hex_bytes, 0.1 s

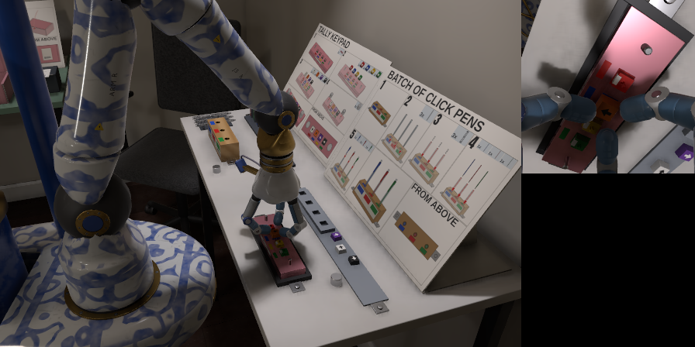R 22 558 709, 0 100 0, 95 0 31, 22, tips 0 -19 132, 17 9 132, -17 9 132. Camera 596, -1 52 86, 100 2 0

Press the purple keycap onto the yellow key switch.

7E18C67F97FC800854D528007F180680780C807800800800
